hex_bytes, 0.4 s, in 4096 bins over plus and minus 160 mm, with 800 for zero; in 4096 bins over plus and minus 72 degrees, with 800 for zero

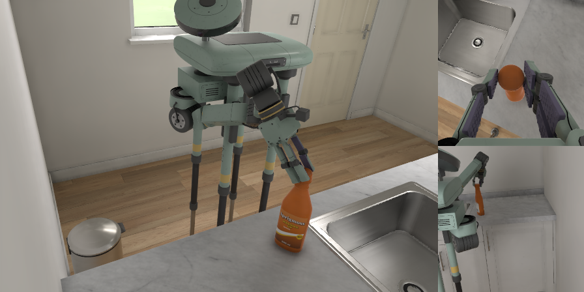R 231 434 674, 54 77 -34, -63 9 -78, 38. Camera 679, 3 49 87, 100 -7 0

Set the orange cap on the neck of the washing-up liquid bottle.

7D57FC8397937AD7B2FFD
